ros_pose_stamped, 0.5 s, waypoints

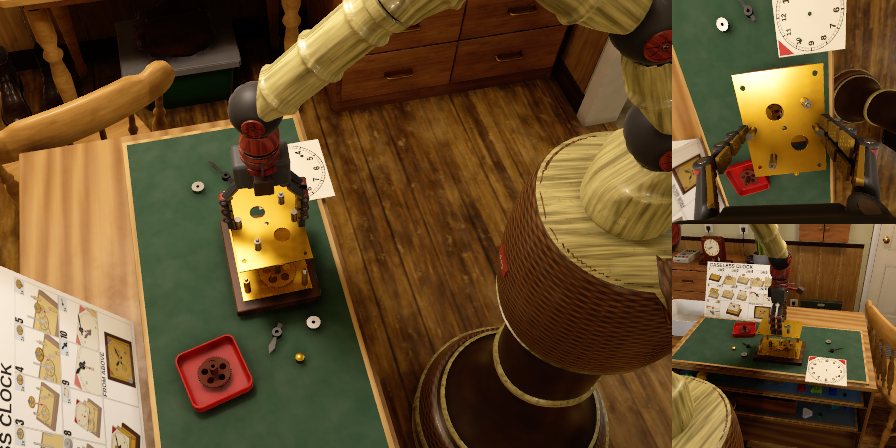R 649 -23 162, 0 0 -100, -99 -16 0, 109. Base. Camera 556 718 1220, -3 -57 -82, -100 1 3
pose: {position: {x: 0.6494, y: -0.0231, z: 0.1615}, orientation: {x: -0.761, y: 0.649, z: 0.001, w: 0.002}}
gripper: {position: 0.1093}
base: {forward: 0.0000, left: 0.0000, turn_left: 0.000}

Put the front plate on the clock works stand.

pose: {position: {x: 0.6494, y: -0.0231, z: 0.1535}, orientation: {x: -0.761, y: 0.649, z: 0.002, w: 0.001}}
gripper: {position: 0.0999}
base: {forward: 0.0001, left: -0.0004, turn_left: 0.000}
